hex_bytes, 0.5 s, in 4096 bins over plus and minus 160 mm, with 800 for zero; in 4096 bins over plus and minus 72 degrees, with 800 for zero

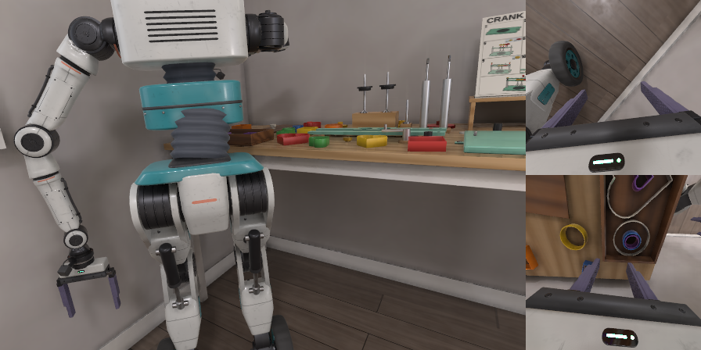R -268 77 1319, -18 97 14, -64 -1 -77, 64. L -597 628 807, 0 100 0, -98 0 -20, 128. Base. Camera 988, -2 26 97, 100 7 0

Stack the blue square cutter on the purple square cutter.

4EB51792183F7FE8D180D800800800800800800000800800800
